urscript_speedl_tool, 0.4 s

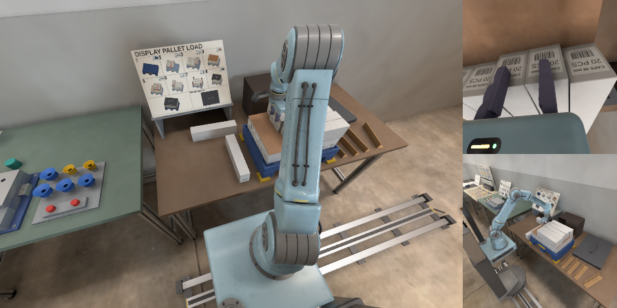R 190 532 635, -1 100 0, -29 0 96, 39. Base. Camera 771, 0 80 60, 100 0 0

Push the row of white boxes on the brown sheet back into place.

speedl(in_tool([-0.020, -0.005, -0.001, 0.00, 0.00, 0.00]), a=5)
rq_move(116)
set_base([0.000, 0.000, 0.000])
